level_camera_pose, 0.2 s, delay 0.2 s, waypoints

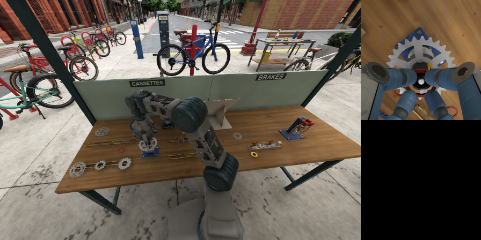R -205 566 469, 0 100 -1, -97 0 -25, 22, tips 0 -21 157, 20 0 157, 0 21 158, -21 0 157. Base. Head -8 42. Camera 724, 0 67 74, 100 0 0
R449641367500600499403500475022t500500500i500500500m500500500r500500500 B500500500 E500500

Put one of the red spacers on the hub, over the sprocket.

R449642367500600499403500474007t500507497i488500494m500487493r512500494
